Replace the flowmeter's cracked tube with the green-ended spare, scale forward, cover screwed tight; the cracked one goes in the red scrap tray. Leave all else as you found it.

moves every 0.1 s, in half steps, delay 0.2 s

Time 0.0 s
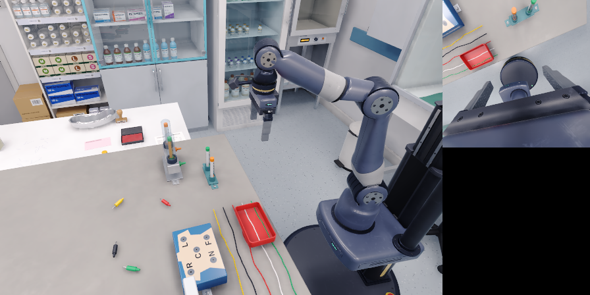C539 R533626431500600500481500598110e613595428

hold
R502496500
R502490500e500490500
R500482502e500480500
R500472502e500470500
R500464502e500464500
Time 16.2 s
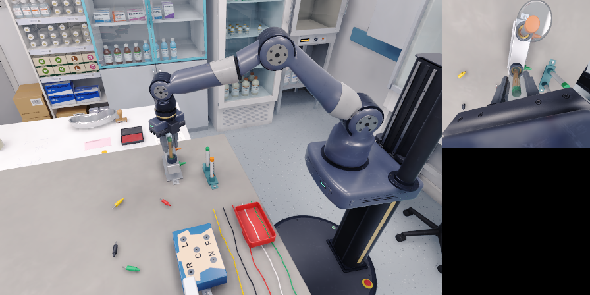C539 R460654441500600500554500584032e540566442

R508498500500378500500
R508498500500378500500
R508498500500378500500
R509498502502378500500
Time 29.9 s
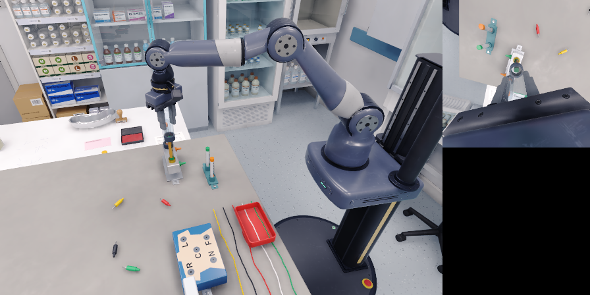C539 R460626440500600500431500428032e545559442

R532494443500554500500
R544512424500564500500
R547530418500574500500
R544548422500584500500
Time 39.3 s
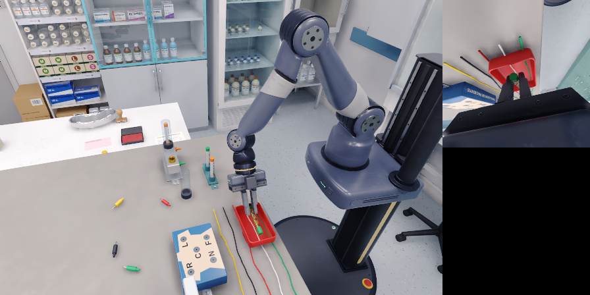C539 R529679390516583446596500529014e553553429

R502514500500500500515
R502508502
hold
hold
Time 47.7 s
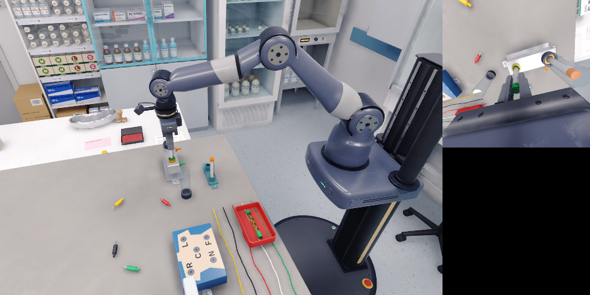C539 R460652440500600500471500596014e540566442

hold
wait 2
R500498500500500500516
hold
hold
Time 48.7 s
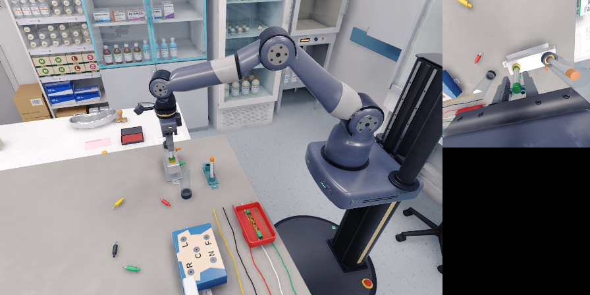C539 R460652440500600500471500596030e540566442

R504460501500496500500
R504458499500490500524
R503452497500480500500
R509454486500470500500
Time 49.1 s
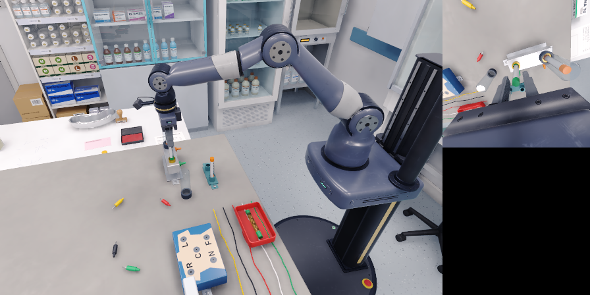C539 R460645440500600500469500595030e542563442

R519470467500466500500
R533486445500462500500
R542496425500454500500
R549506415500448500500
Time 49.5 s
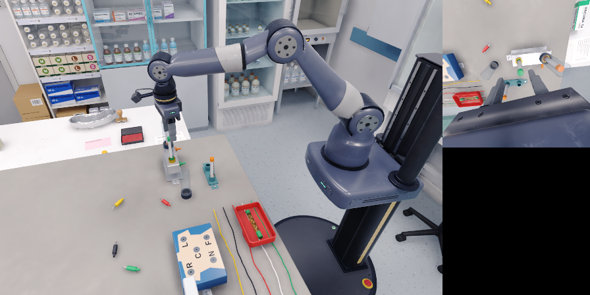C539 R463638435500600500448500585054e546558439

R544524424500444500500
R533544445498446500500
R519560467498450500500
R511562485500460500500
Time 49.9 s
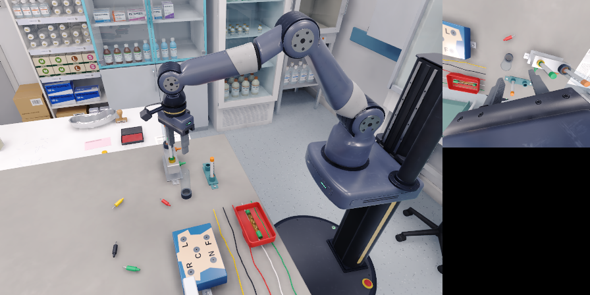C539 R472641418500600500419500558054e551554432

R505548495500472500500
R502528500500484500500
R502512502500492500500
R502504502
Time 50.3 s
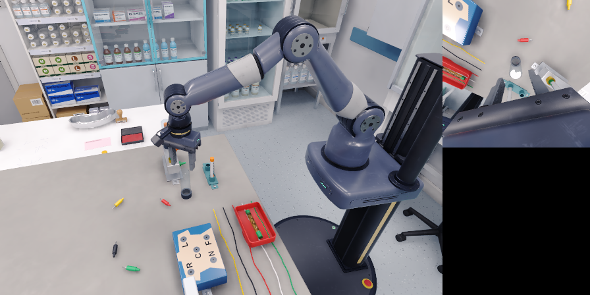C539 R474653415500600500406500534054e549557430

hold
hold
hold
hold
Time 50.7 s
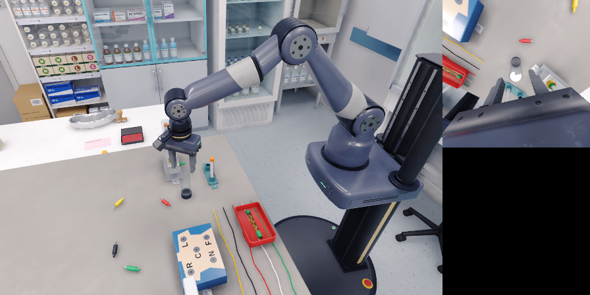C539 R474654415500600500405500532054e548557430

R504520501
R506542501
R504560501
R502566502
R502558502
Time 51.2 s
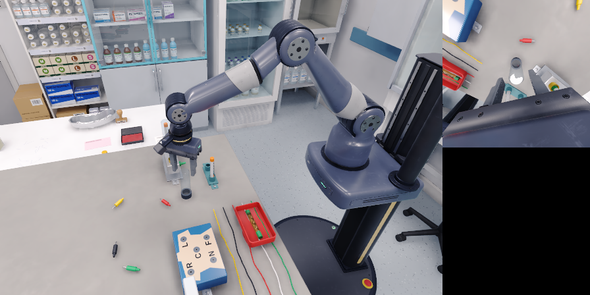C539 R475661415500600500405500532054e546560429

R500538502500500500460
R500518502498500500460
R502504502498500500460
R502500502500500500460
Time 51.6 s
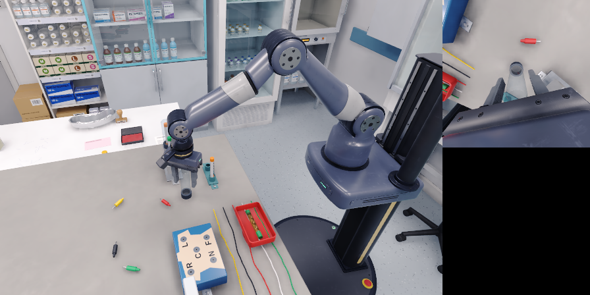C539 R475672415500600500405500532044e543564429

hold
hold
R502496500
R502484500
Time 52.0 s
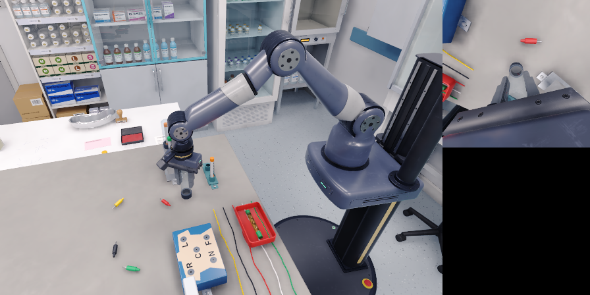C539 R475672415500600500405501532032e542565429

R502470502500496500500
R502456502500484500500
R500442502500472500500
R502420502500458500500
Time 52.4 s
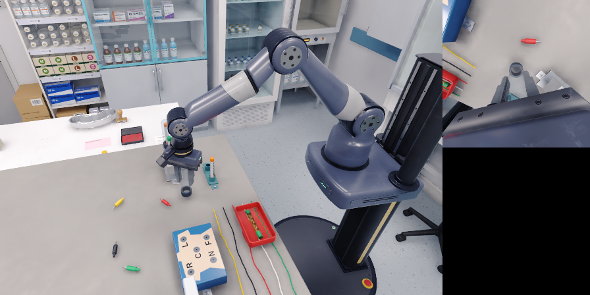C539 R475667415500600500404501527032e544562429

R502402502500446500500
R502386502500438500500
R501382504500434500500
R500384508500432500500
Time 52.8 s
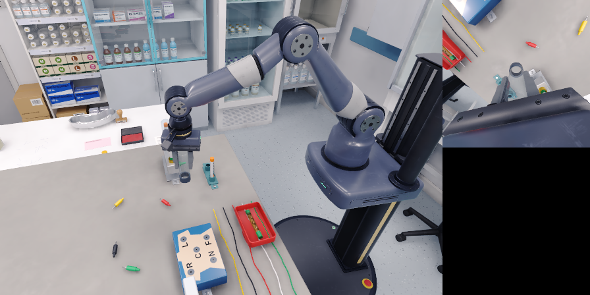C539 R475646415500600500401500489032e551554431

R495394515500432500500
R483422535500434500500
R472448556500436500500
R460472577500438500500
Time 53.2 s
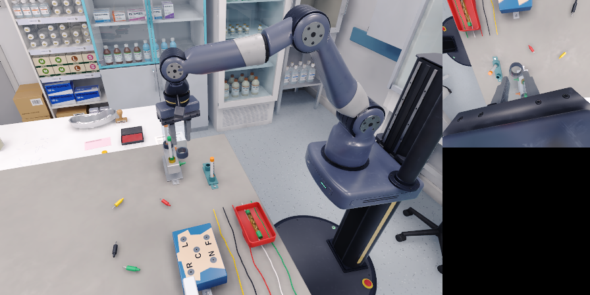C539 R473624419500600500419500442032e555550433

R453490584500442500500
R458502577500450500500
R469510560500462500500
R483528535500478502500
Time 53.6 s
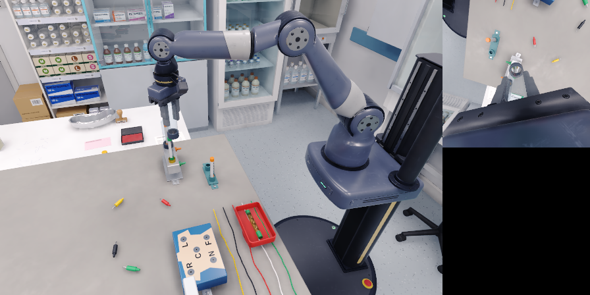C539 R463621436501600500451500413032e547557440

R494548518500488502500
R499566506
R500576502
R500578500
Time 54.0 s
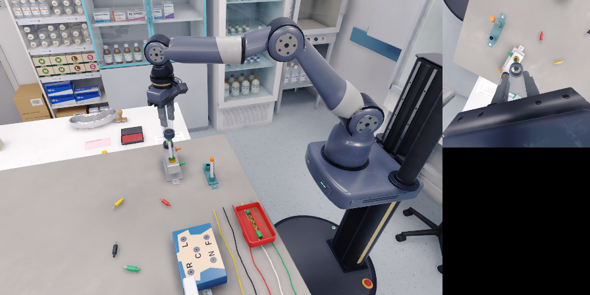C539 R460631441500600500461500408032e544561442

R502576500
R502560500
R502538500
R502520502
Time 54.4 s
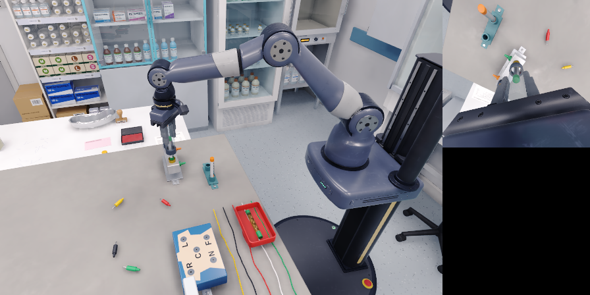C539 R460647440500600500461500408032e541564442

R502508502
hold
hold
hold
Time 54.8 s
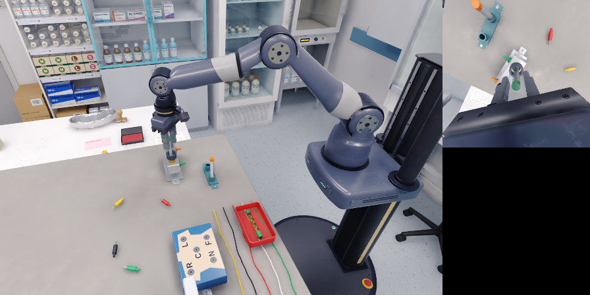C539 R460650440500600500461500408032e541565442

R502502500
R502504500
R502508500
R502510502
R502510502
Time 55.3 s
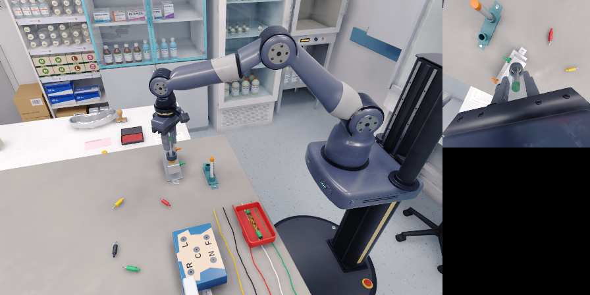C539 R460652440500600500461500408032e541565442

R502508502500508500500
R502504500500548500500
R502502502500594500500
R502502502500616500500
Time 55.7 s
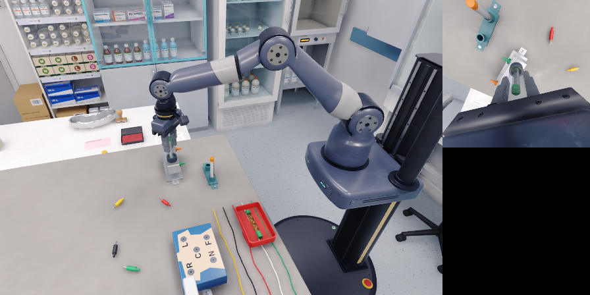C539 R460653440500600500447500415032e540566442

R502502502500620500500
R502502502500622500500
R502502502500620500500
R502502502500622500500
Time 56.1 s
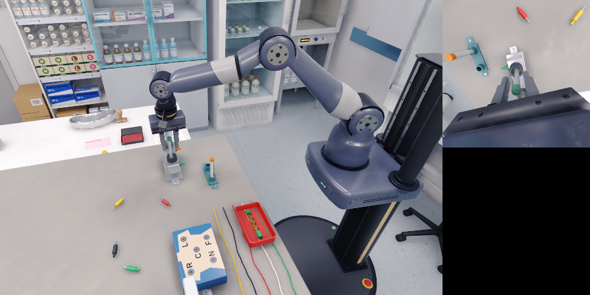C539 R460653440500600500401500486032e540566442

R502502502500620500500
R502502502500620500500
R502502502500622500500
R502502502500620500500
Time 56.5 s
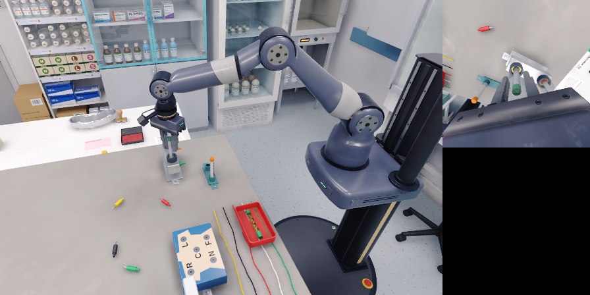C539 R460653440500600500427500569032e540566442

R502502502500620500500
R502502502500620500500
R502502502500620500500
R502502502500620500500
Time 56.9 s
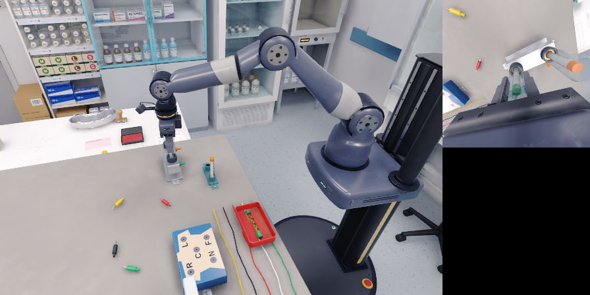C539 R460653440500600500509500600032e540566442

R502502502500618500500
R502502502500620500500
R502502502500618500500
R502502502500622500500
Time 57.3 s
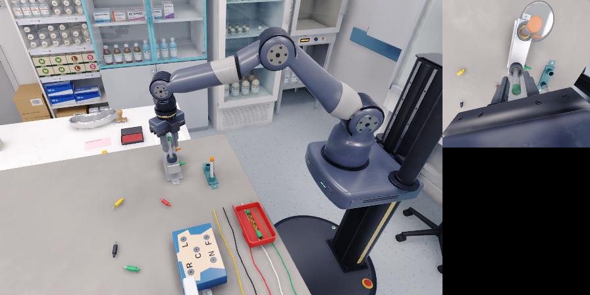C539 R460653440500600500583500556032e540566442

R502502502500620500500
R502502502500618500500
R502502502500622500500
R502502502500620500500
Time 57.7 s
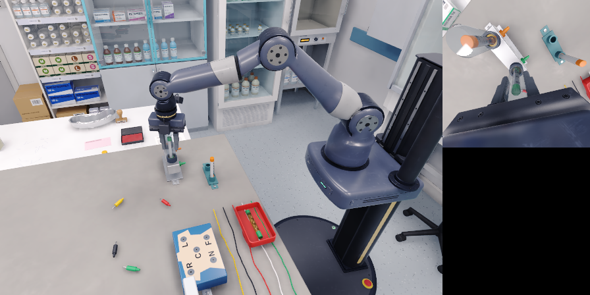C539 R460653440500600500595500470032e540566442

R502502502500614500510
R502500502500568500500
R502498502500516500500
R502496500500456500500
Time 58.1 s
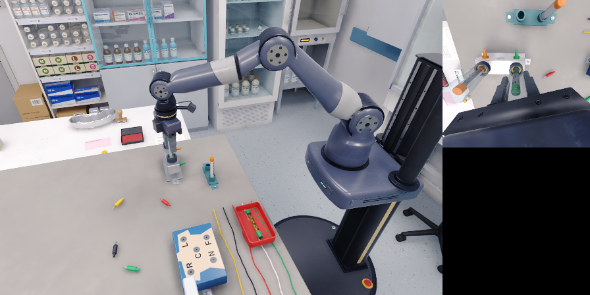C539 R460654440500600500550500414042e540566442

R502498500500406500500
R502498500500384500500
R502498502500380500500
R502498502498380500500
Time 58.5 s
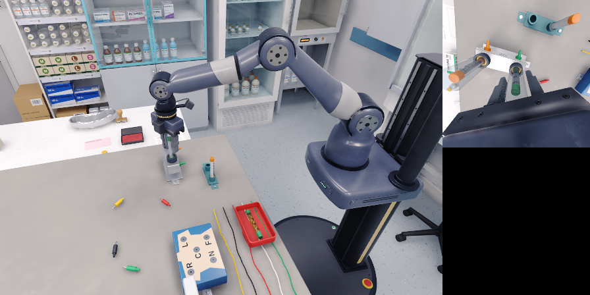C539 R460654440500600500589500454042e540566442

R502500502498382500500
R502498502500382500500
R502498500500382502500
R500498500500380500500
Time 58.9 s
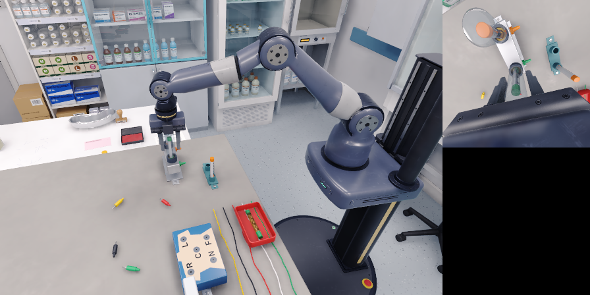C539 R460654441500600500591500541042e540566442

R502498500500378500500
R502500500500382500500
R502498502500380500500
R502498502500380500500
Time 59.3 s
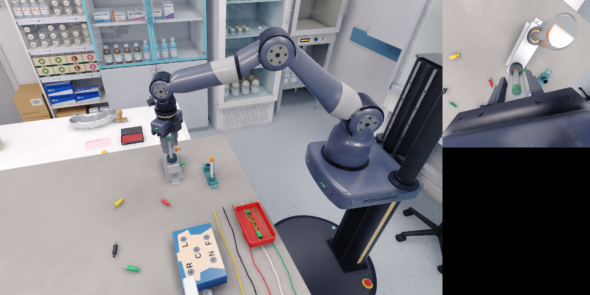C539 R460654440500600500526500597042e540566442

R502498502500382500500
R502498502500380500500
R502498500500380500500
R502500500500382500500
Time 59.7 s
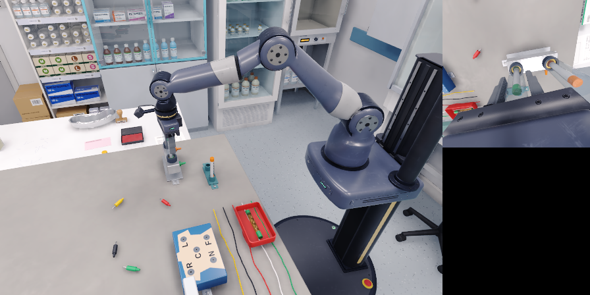C539 R460653440500600500439500580042e540566442

R500500500500380500500
R500498502500380500500
R502498502500380500500
R502498502500384500500
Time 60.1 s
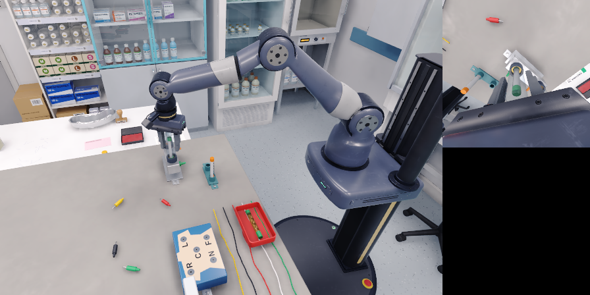C539 R460654440501600500400501502042e540566442

R502498500500388500460
R502498500498432500460
R502500502498476500460
R500500502500496502500
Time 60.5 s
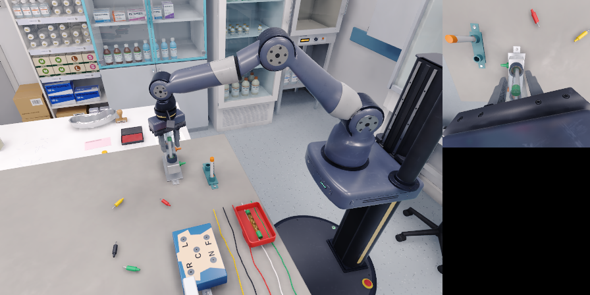C539 R460653440501600500424500435033e540566442

hold
hold
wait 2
R500500502500550500500
R500500502500600500500
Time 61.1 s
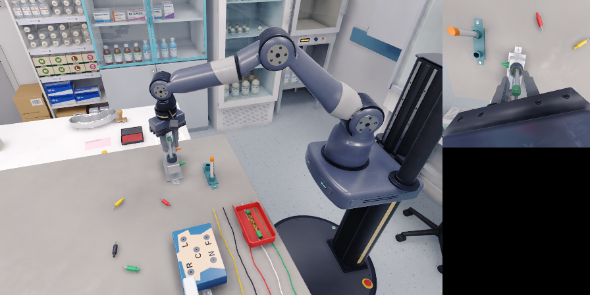C539 R460653440500600500426500433032e540566442

R502500502500618500500
R502500502500620500500
R502500502500620500500
R502500502500618500500
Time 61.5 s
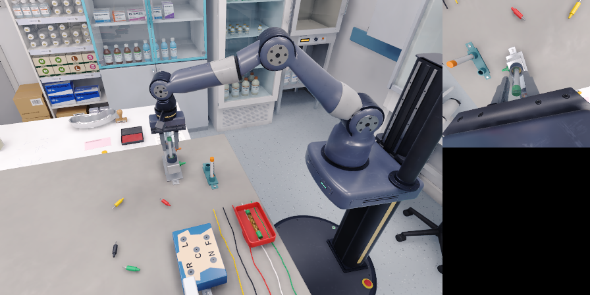C539 R460654440500600499400500497032e540566442

R502500502500620500500
R502500502500620500500
R502498502500620500500
R504498501500620500500
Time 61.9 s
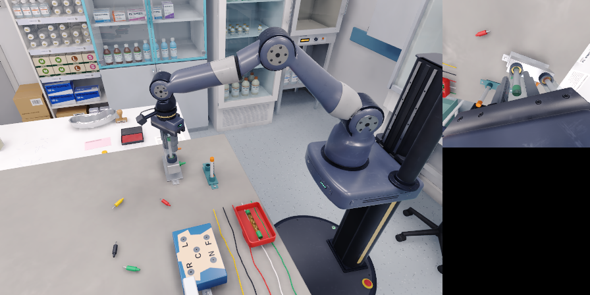C539 R460654440500600500435500576032e540566442

R504498501500618500500
R504498501500618498500
R504498501500620498500
R504498501500618500500
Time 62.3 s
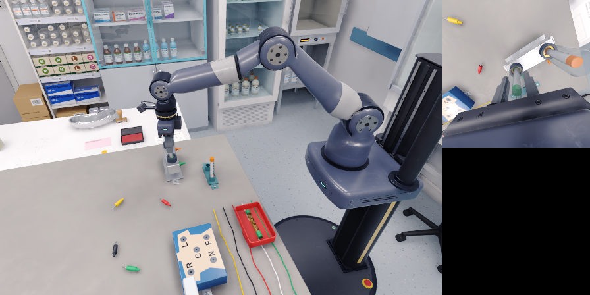C539 R460654440500600500519500598032e540566442

R504498499500620500500
R504498499500620498500
R504498499498618500500
R504498499500618500500
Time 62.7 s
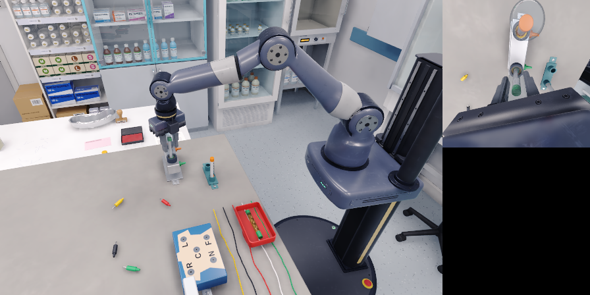C539 R460654441500600500589500546032e540566442

R502498500498620500500
R502498500498620500500
R502498500500618500500
R502498500500610500510
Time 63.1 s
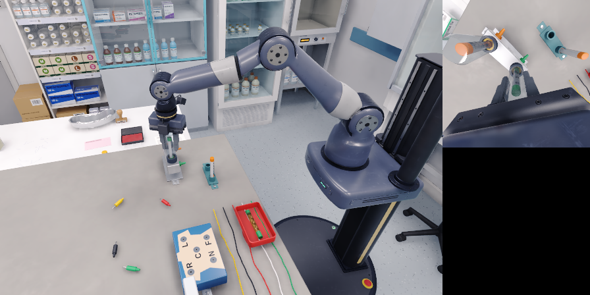C539 R460654441500600500591500459032e540566442

R502498500498568500500
R502498500498526500500
hold
R500498502500492500500
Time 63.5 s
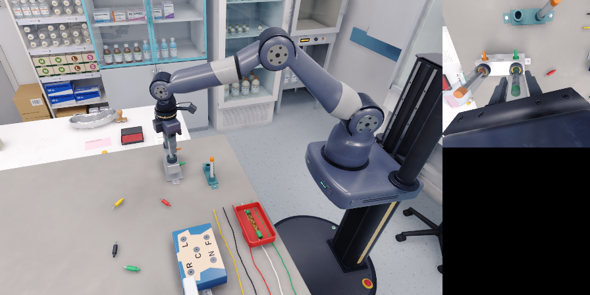C539 R460654440500600499549499413042e540566442

R500498502500450500500
R502500502500404500500
R502500500500384502500
R502498500500380502500
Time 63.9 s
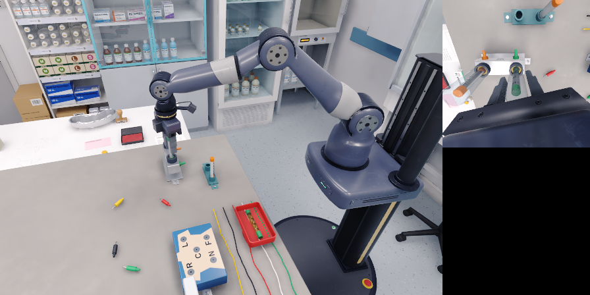C539 R460654440500600499568499427042e540566442

R502498502500382500500
R502498502500380500500
R502498500500382500500
R502498500500382500500
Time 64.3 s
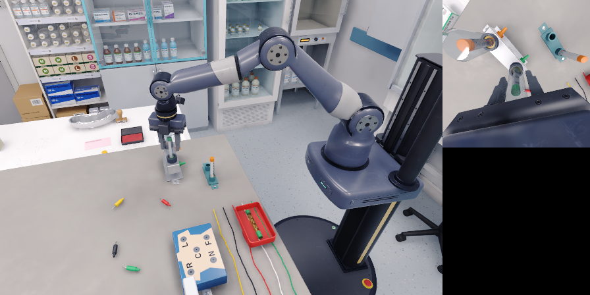C539 R460654440500600500600500509042e540566442

R502498502500382500500
R502498502500382500500
R502498502500382500500
R502500500500380500500
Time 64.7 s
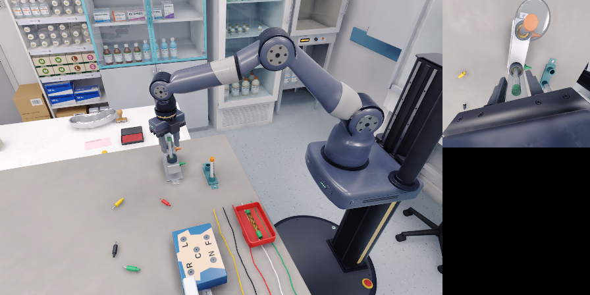C539 R460654440500600500556500583042e540566442

R502500500500382500500
R502498500500382500500
R502498502500382500500
R500498502500382500500
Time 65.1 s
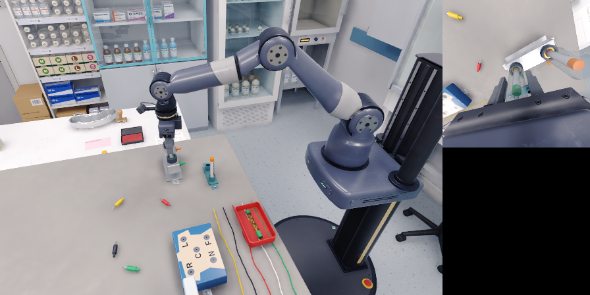C539 R460654440500600500469500595042e540566442

R500498502500382500500
R502498500500382500500
R502498500500380500500
R502498502500380500500
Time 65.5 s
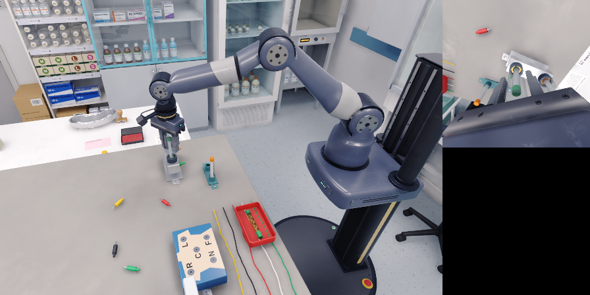C539 R460654440500600500407500536042e540566442

R502500502498382500500
R502500502498390500460
R502498502500430502460
R502498500500476502463
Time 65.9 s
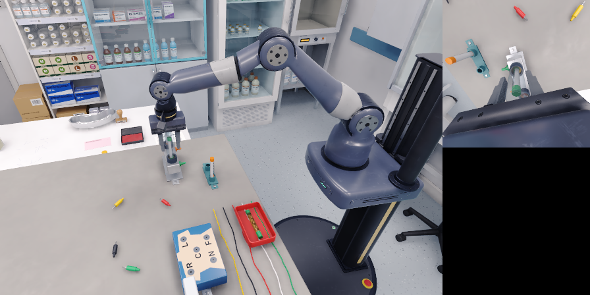C539 R460654440501600499414500450041e540566442

R502498500500496500500
R502498500500508500500
R502498500500550500500
R502498500500596500500
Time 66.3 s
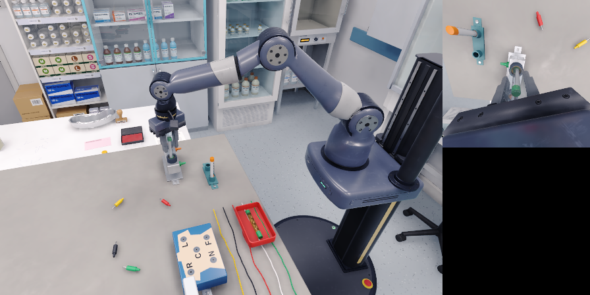C539 R460654440500600500425500434032e540566442

R502498500500616500500
R502498500500618500500
R502498500500618500500
R502498500500622500500
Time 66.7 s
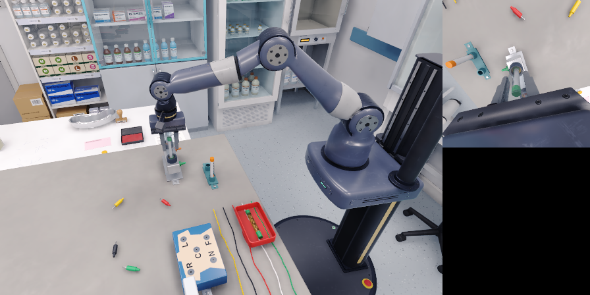C539 R460654440500600500400500496032e540566442

R502498500500620500500
R502498500500618500500
R502498500500620500500
R502498500500618500500
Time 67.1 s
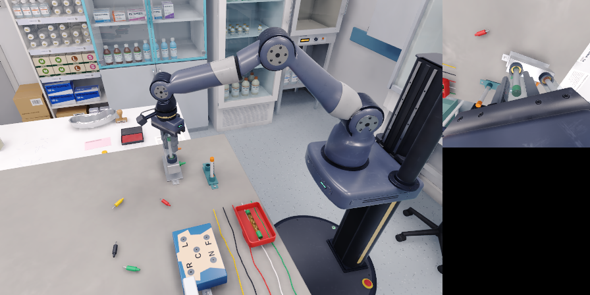C539 R460654440500600500435500576032e540566442

R502498500500620500500
R502498500500622500500
R502498502500620500500
R502498502500620500500
